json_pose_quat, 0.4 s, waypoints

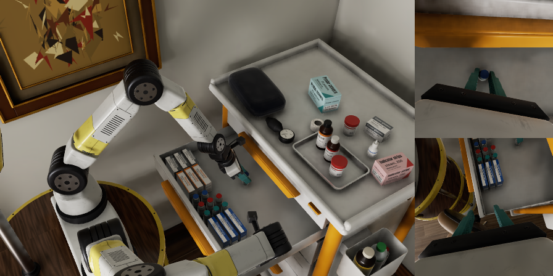R 427 -332 998, 0 42 -91, 100 0 0, 55. L 660 -4 862, 49 -12 -86, -26 -97 -1, 27. Camera 37 -841 2157, 33 61 -72, 87 -50 -2
{"right": {"position": [0.427, -0.332, 0.998], "rotation": [0.151, -0.691, -0.691, -0.153], "gripper": 0.055}, "left": {"position": [0.660, -0.004, 0.862], "rotation": [0.030, 0.957, -0.126, 0.260], "gripper": 0.027}}

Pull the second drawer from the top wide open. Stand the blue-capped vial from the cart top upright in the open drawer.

{"left": {"position": [0.659, -0.004, 0.865], "gripper": 0.055}}
